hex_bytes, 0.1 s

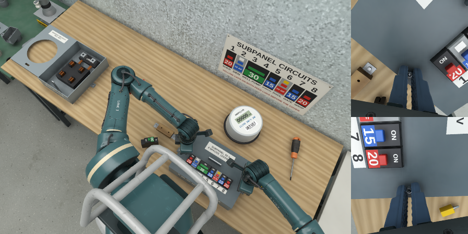R 279 1068 199, 0 100 -1, 39 1 92, 8. L 54 1068 351, -1 100 0, -5 0 -100, 8. Base. Camera 1977, 1 91 42, 100 -1 0

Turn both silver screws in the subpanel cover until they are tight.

8058018017F77ECAD2FFC8007FF8007E9802AD3FFF800800800
